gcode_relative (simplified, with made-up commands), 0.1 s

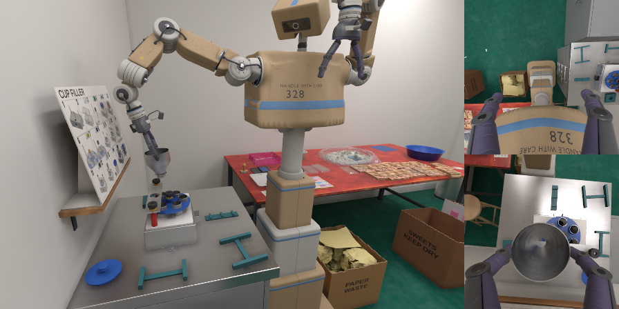R 64 -617 1154, -1 33 -94, 100 4 0, 85, tips 0 -53 146, 0 49 147. L 284 -16 1440, 0 0 -100, 0 -100 0, 126, tips 0 75 146, 0 -74 147. Base. Camera 941 -549 1409, -92 24 -30, 25 97 0

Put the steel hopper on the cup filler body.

T1 G91 G1 X15.6 Y-3.9 Z-2.7 A-1.0 B0.1 C-3.7 S70.4
